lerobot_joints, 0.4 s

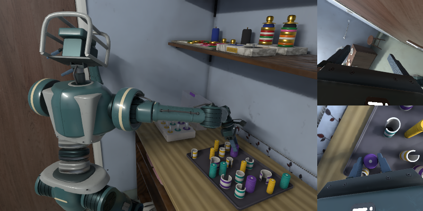R joints 87 82 -105 77 -113 75 100, 386 -668 57, -6 -43 -90, -99 13 0, 43. L joints 67 -15 -1 115 44 110 107, 243 329 451, -49 75 -44, 45 -22 -87, 110. Torso joints 346. Base. Camera -659 -573 667, 88 30 -36, 32 -95 1
{"right_j1.pos": 86.9, "right_j2.pos": 81.6, "right_j3.pos": -104.6, "right_j4.pos": 76.8, "right_j5.pos": -112.6, "right_j6.pos": 75.4, "right_j7.pos": 99.7, "right_grip.pos": 39, "left_j1.pos": 67.2, "left_j2.pos": -15.3, "left_j3.pos": -0.6, "left_j4.pos": 115.1, "left_j5.pos": 43.6, "left_j6.pos": 110.4, "left_j7.pos": 107.2, "left_grip.pos": 100, "t1.pos": 346.4, "forward.pos": 0.0, "left.pos": 0.0, "turn_left.pos": 0.0}

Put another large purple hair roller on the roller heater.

{"right_j1.pos": 87.6, "right_j2.pos": 82.1, "right_j3.pos": -104.0, "right_j4.pos": 77.3, "right_j5.pos": -112.8, "right_j6.pos": 76.5, "right_j7.pos": 99.2, "right_grip.pos": 30, "left_j1.pos": 67.2, "left_j2.pos": -15.3, "left_j3.pos": -0.6, "left_j4.pos": 115.1, "left_j5.pos": 43.7, "left_j6.pos": 110.4, "left_j7.pos": 107.2, "left_grip.pos": 100, "t1.pos": 346.5, "forward.pos": 0.0, "left.pos": 0.0, "turn_left.pos": 0.0}
